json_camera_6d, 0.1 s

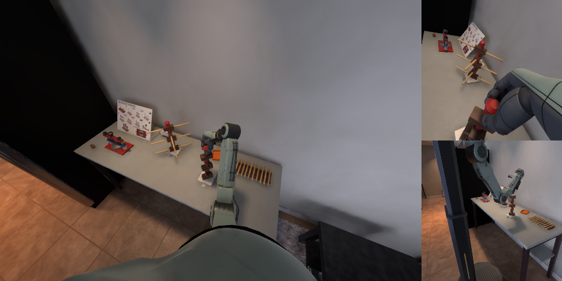R -26 53 829, -22 75 63, -37 -66 65, 20, tips 19 36 149, 31 73 150, 8 77 149, -14 52 68. Base. Head 23 46. Camera 968, 0 -70 -72
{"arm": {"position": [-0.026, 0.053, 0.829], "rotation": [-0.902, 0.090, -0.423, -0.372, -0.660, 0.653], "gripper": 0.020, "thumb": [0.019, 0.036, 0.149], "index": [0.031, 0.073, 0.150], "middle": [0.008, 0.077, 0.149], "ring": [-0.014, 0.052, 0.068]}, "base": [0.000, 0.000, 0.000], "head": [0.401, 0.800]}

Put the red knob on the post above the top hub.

{"arm": {"position": [-0.025, 0.057, 0.834], "rotation": [-0.903, 0.090, -0.421, -0.371, -0.658, 0.655], "gripper": 0.005, "thumb": [0.020, 0.046, 0.147], "index": [0.030, 0.067, 0.149], "middle": [0.008, 0.072, 0.148], "ring": [-0.014, 0.052, 0.068]}, "base": [0.000, 0.000, 0.000], "head": [0.401, 0.800]}
